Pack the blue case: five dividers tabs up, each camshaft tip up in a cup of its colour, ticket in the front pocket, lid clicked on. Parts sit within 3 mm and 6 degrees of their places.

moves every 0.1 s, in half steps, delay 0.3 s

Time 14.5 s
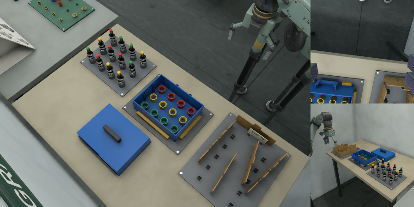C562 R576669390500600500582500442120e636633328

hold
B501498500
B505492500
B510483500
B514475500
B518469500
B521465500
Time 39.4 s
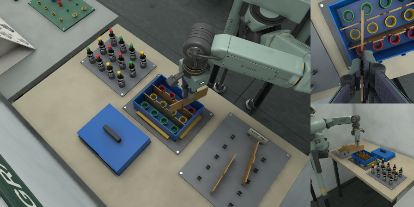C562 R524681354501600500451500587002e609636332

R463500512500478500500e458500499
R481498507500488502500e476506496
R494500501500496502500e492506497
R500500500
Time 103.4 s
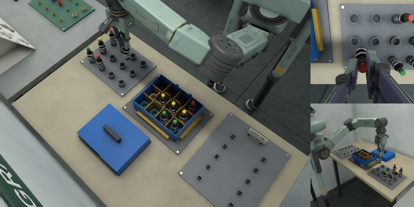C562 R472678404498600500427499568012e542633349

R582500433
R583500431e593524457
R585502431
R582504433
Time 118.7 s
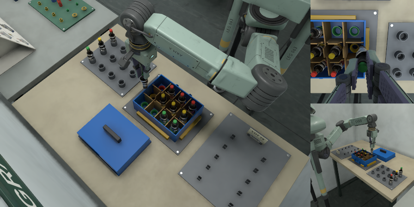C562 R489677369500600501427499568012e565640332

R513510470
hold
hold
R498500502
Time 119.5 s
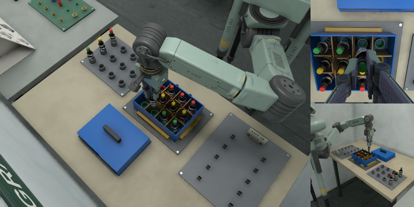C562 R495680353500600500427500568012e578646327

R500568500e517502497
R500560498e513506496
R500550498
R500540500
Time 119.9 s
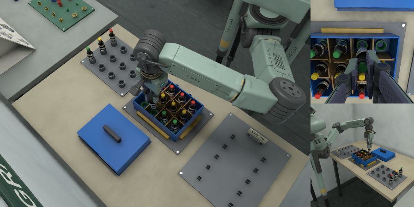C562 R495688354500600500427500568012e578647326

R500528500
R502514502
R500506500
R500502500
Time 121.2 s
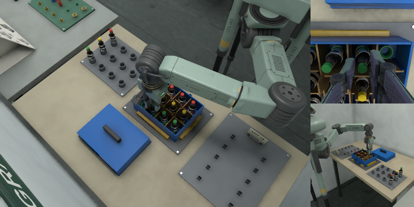C562 R495699353500600500427500568023e580650325

R500462500
R492444511500500500508
R476436532
R458452558
R444480578
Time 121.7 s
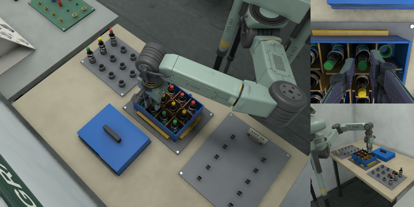C562 R495696353500600500427500568023e580649326

R436502588
R434510590
R434510592
R436508590e414502542
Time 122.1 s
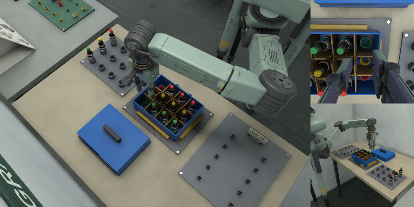C562 R487686365500600500427500568031e569642330

R436508590
R434508592
R434508590
R434508590
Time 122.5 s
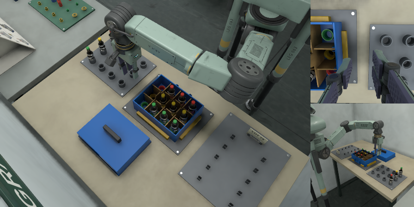C562 R473688384500600500427500568031e550641339

R434508590
R433508594
R434508590
R434508592
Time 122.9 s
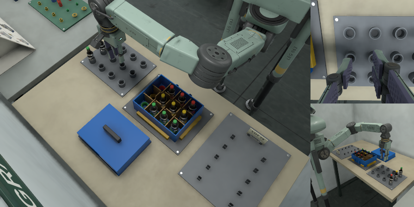C562 R460690403501600500427501568031e533641352

R439508583
R452506567
R469504539
R487502514
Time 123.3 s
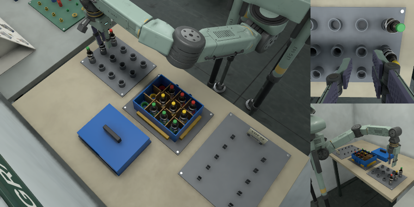C562 R446692423501600500427501568031e518643371

hold
hold
hold
R498516500500500500495
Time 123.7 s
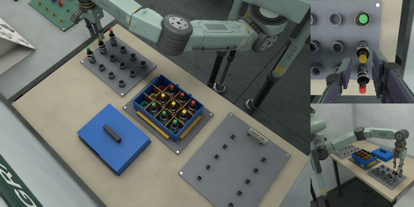C562 R439693433501600500427500568031e512645382

R498532502
R500536502
R500530500500500500475
R500518498
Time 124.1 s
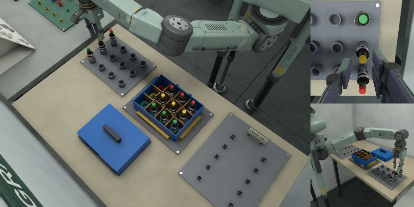C562 R439694433500600500427500568030e512645382

R500510500
hold
hold
R500488500
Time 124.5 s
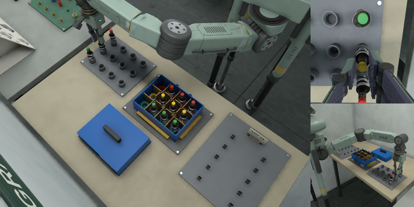C562 R439700433500600500427500568015e511648381

R500468500
R502436498
R507414493
R525416472
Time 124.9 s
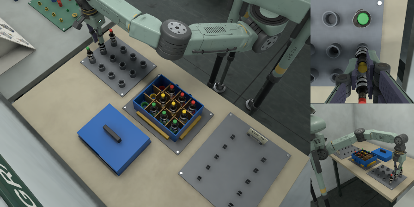C562 R439699433500600500427500568012e512648381

R547438449
R563466428
R570488423
R572498421e562496409
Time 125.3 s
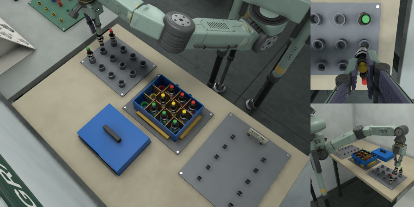C562 R441684431500600500427500568012e514641381

R575500419
R573502419
R572500421
R572500421
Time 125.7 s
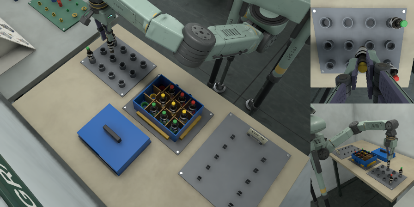C562 R455680415499600500427499568012e526636362

R573500419
R573500419
R575500419
R574500421e585518452
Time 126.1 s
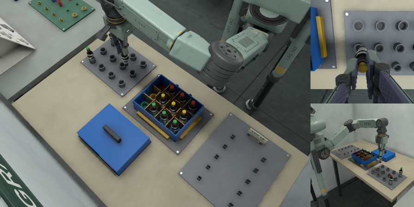C562 R470680398499600500427500568012e542636347

R570502425
R558502435
R543500453
R522500475
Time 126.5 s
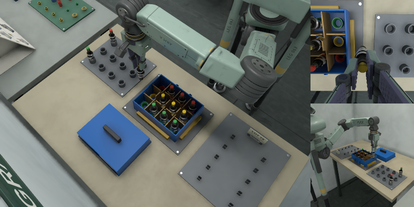C562 R483680384499600500427499568012e561638335

hold
hold
hold
R500526500
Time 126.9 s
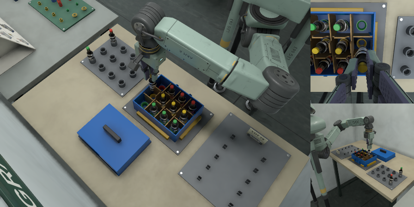C562 R494680371500600500427500568012e572640330

R500554500
R502566500
R500562500
R500550500
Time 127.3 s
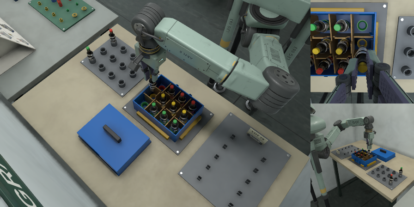C562 R494682371500600500427500568012e572641330

R500540500
R500526500500500502500
R500516500
R500506500
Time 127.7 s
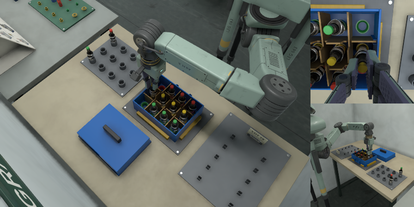C562 R494695371500600500427500568012e573646328

hold
hold
R500500500500500500510
hold
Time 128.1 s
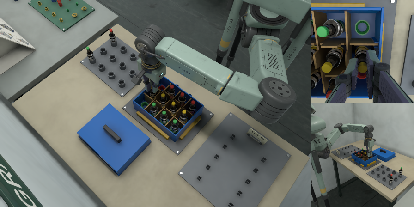C562 R494699371500600500427500568012e573648327

hold
hold
hold
hold
R500488500
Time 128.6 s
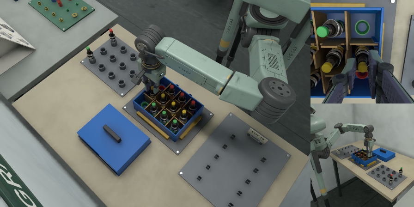C562 R494699371500600500427500568022e573648327

R500464500
R490444509500500500509
R472436524e462472520
R447448540
R424476554
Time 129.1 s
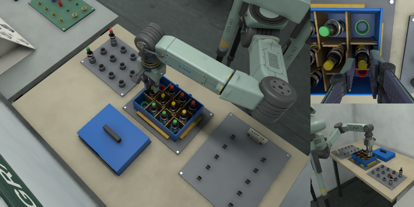C562 R494696371499600500427500568022e573646328

R412496564
R412506566
R409506568
R410504566
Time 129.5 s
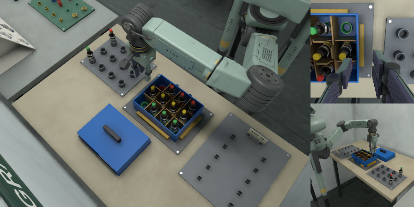C562 R484685379500600500427500568031e561641334

R407504567
R410504566
R407506567
R407510567
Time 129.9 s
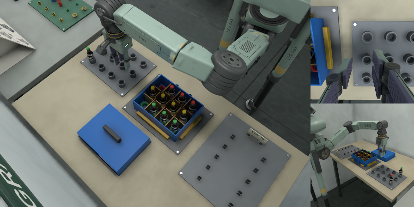C562 R465686393501600500427500568031e540640346

R410516566
R410524566
R419526557
R437522546
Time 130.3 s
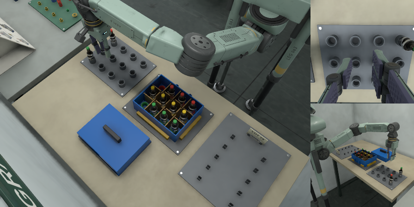C562 R446687407501600500427500568031e523642363

R459514527
R482508511
R494504501
hold
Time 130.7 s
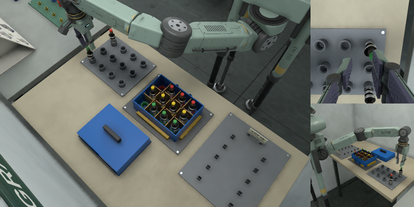C562 R430691420501600500427500568031e511647383

hold
R500518500500500500495
R498532500
R498538500
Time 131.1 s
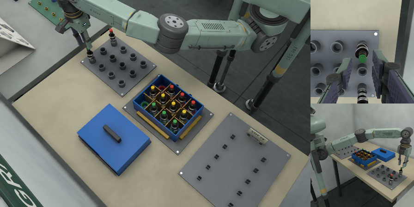C562 R428692421500600500427500568031e510648387

R500530500500500500473
R502518500
R500508500
hold
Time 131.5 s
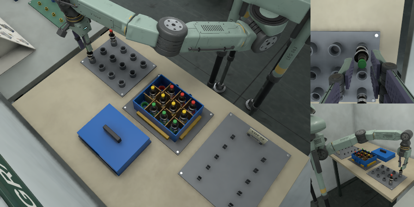C562 R427698421500600500427500568026e509650385

hold
R500488498
R500468498
R502436498
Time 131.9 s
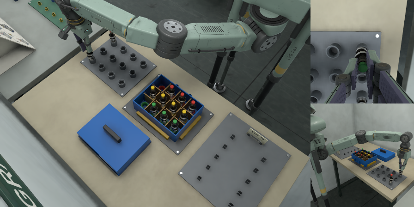C562 R427700421500600500427500568012e509651385

R507414495
R527416474
R549438452
R564468432
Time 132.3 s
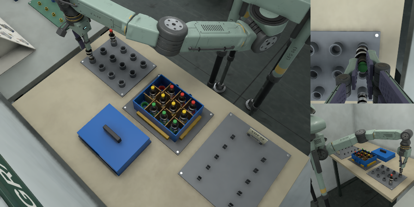C562 R428694421500600500427500568011e509648386

R574486425e561490393
R578498424e564496397
R578500422
R578500422
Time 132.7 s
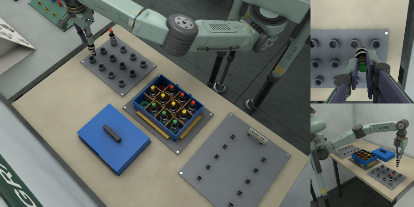C562 R436680412499600500427500568011e517640376

R578500422
R578502424
R578502422
R576500424
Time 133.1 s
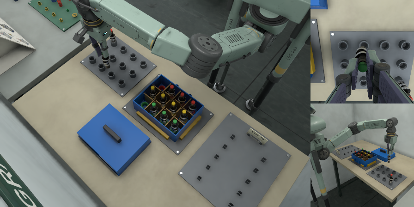C562 R452680396499600500427499568011e531639355

R576500424
R578500424
R573500427
R561500439
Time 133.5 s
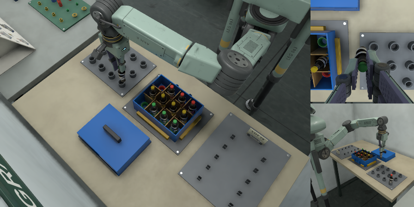C562 R468680380499600500427500568011e548638342

R544500457
R524500478e524510488
hold
R500500498
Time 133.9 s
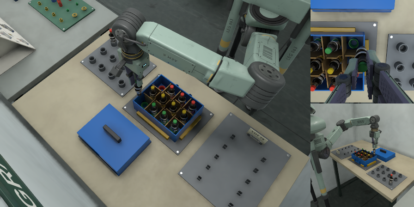C562 R483680365499600500427500568011e565639333

hold
hold
hold
R498528500
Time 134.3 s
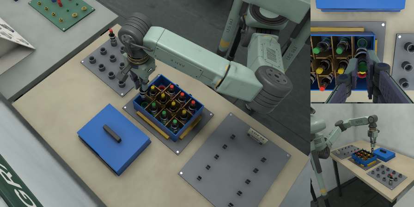C562 R486680362500600500427500568011e568640331

R498556500
R500566500
R500560500
R500550500
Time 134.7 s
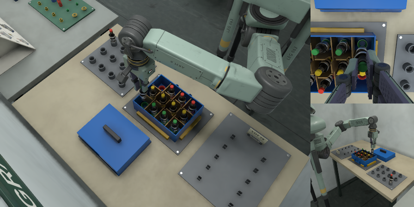C562 R486684362500600500427500568011e568641331

R500540500
R500526500
R500514500
R500506500
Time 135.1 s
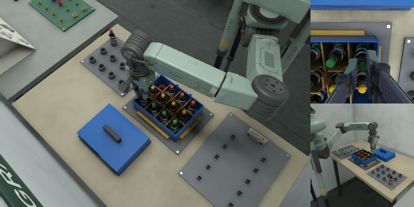C562 R486696362500600500427500568011e569647329

hold
hold
R500502500500500500511
hold
hold
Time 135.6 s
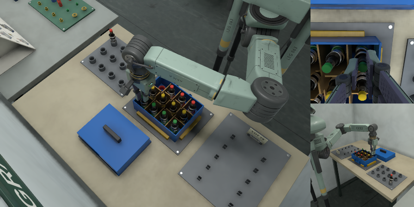C562 R486699362500600500427500568011e569649328

hold
hold
hold
R500486500
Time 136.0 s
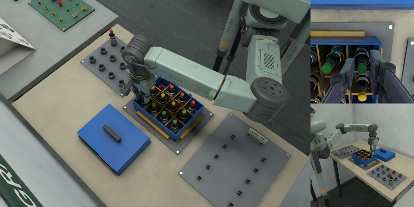C562 R486699362500600500427500568023e569649328

R500464500
R496440511500500500508
R487424530
R477432553
R464460579
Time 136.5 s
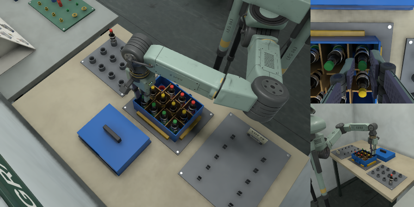C562 R486696362500600500427500568023e569647328

R457488594
R454498602e424492540
R456500602
R456500600
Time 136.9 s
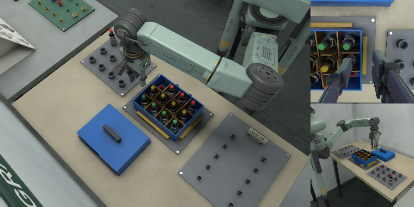C562 R481683372500600500427500568031e561640334

R455500598
R455500600
R454500602
R456500600
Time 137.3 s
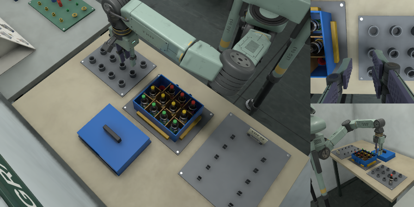C562 R472683394500600500427501568031e545637344

R456504600
R456512600
R455524598
R458538592
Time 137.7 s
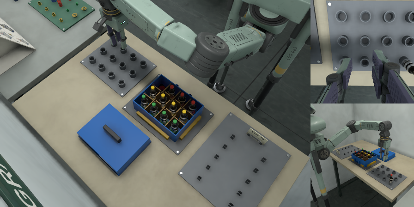C562 R463683415501600500427501568031e531636358

R464540579
R473536562
R483522538
R493510515
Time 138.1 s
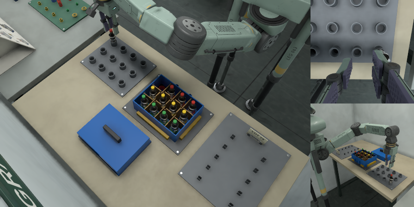C562 R454687436501600500427501568031e518638374

R497502504
hold
hold
R500516500500500500495
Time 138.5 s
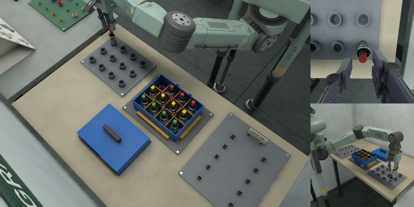C562 R450692445500600500427500568031e513641382

R500532500
R500538500
R500530500502500500473
R500518500
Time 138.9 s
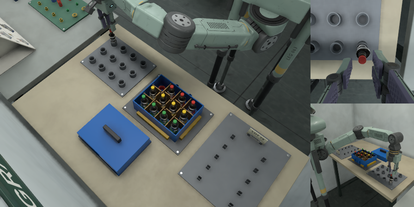C562 R450695445500600500427500568029e513642382

R500508500
hold
hold
R500488498
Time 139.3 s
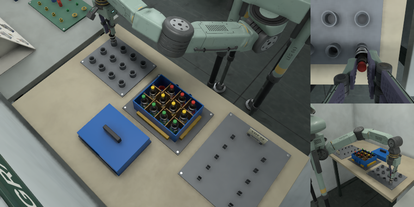C562 R449700445500600501427499568013e513645381

R500468498
R500434498
R507414493
R525418470
